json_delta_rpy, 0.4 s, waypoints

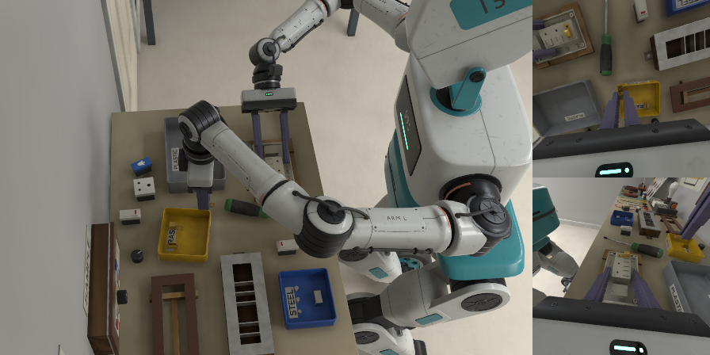R 405 -81 29, -9 85 -51, 99 11 0, 50. L 562 80 85, -1 0 -100, 2 100 0, 11. Base. Camera 510 872 1243, -6 -59 -80, -100 2 5

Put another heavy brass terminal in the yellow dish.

{"right": {"position": {"x": -0.9, "y": -1.5, "z": -8.7}, "rotation": {"roll": -1.1, "pitch": 0.0, "yaw": 0.2}}, "left": {"position": {"x": 28.4, "y": 21.9, "z": -46.3}, "rotation": {"roll": 0.1, "pitch": -0.5, "yaw": -1.0}, "grip": 0.00}, "base": {"forward": -0.2, "left": 0.0, "turn_left": 0.0}}
